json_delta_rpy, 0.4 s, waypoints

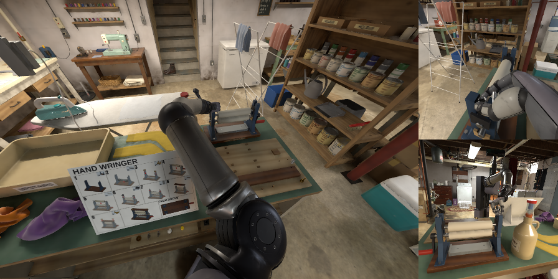R 476 -659 229, 54 -51 -67, -69 -72 -1, 4, tips 14 27 104, 14 49 105, 5 38 53, -8 36 47. Base. Head -56 46. Camera 97 -70 682, 39 -58 -72, -83 -56 0

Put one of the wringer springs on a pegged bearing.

{"arm": {"position": {"x": -0.4, "y": 0.3, "z": 0.1}, "grip": 0.09, "thumb": {"thumb_x": -0.1, "thumb_y": -3.4, "thumb_z": 0.1}, "index": {"index_x": -0.7, "index_y": 2.7, "index_z": 0.3}, "middle": {"middle_x": 0.0, "middle_y": 0.0, "middle_z": -0.1}, "ring": {"ring_x": 0.0, "ring_y": 0.0, "ring_z": -0.1}}, "base": {"forward": -0.2, "left": -0.1, "turn_left": 0.0}}
